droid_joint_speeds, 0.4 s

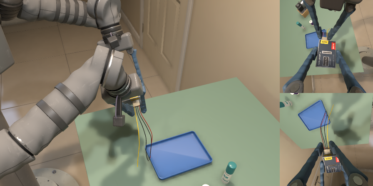R joints 79 5 -70 80 107 -96 -23, 563 155 220, 10 43 -90, -82 -47 -32, 20. L joints 48 50 -32 128 107 -119 -149, 510 211 239, 44 -27 -86, -85 -44 -30, 59. Camera 793 -335 807, -30 66 -69, 91 42 1

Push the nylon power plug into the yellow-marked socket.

[0.01, -0.04, -0.01, 0.01, -0.01, 0.01, 0.04, 1.00, 0.00, 0.00, 0.00, 0.00, 0.00, 0.00, 0.00, 0.60]
